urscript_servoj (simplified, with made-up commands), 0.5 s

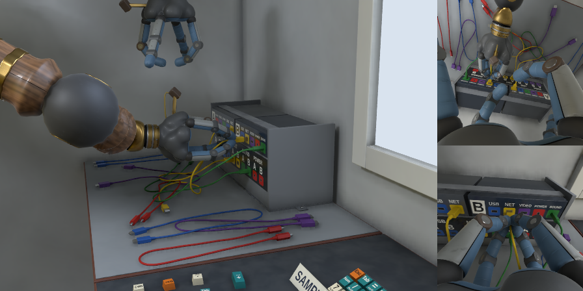R joints 24 62 -111 100 -26 -85 -126, 804 34 953, 99 -2 -12, -9 -75 -65, 1, tips 0 -9 177, 10 1 179, 1 12 178, -12 -1 179. L joints -64 107 93 99 -107 -84 -63, 675 86 1140, 0 0 -100, -87 48 0, 22, tips 0 21 163, 146 0 158, 0 -21 162, -146 0 157. Torso joints 345. Base. Camera 460 -1056 1209, 27 93 -23, 96 -29 -3
right: servoj([0.4212, 1.0898, -1.9356, 1.7529, -0.4555, -1.4812, -2.1958])
right: rq_move(254)
right: set_thumb([0.000, -0.009, 0.177])
right: set_index([0.010, 0.001, 0.179])
right: set_middle([0.001, 0.012, 0.178])
right: set_ring([-0.012, -0.001, 0.179])
left: servoj([-1.1170, 1.8657, 1.6216, 1.7267, -1.8636, -1.4709, -1.0936])
left: rq_move(226)
left: set_thumb([0.000, 0.021, 0.163])
left: set_index([0.146, 0.000, 0.158])
left: set_middle([0.000, -0.021, 0.162])
left: set_ring([-0.146, 0.000, 0.157])
set_torso([0.345])
set_base([0.000, 0.000, 0.0000])

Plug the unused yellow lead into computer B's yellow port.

right: servoj([0.4174, 1.0924, -1.9305, 1.7363, -0.4535, -1.4673, -2.1918])
right: rq_move(255)
right: set_thumb([0.000, -0.001, 0.172])
right: set_index([-0.006, 0.000, 0.169])
right: set_middle([0.000, -0.002, 0.169])
right: set_ring([0.004, 0.000, 0.169])
left: servoj([-1.1150, 1.8649, 1.6228, 1.7240, -1.8634, -1.4714, -1.0928])
left: set_ring([-0.147, 0.000, 0.157])
set_base([0.000, 0.000, -0.0004])
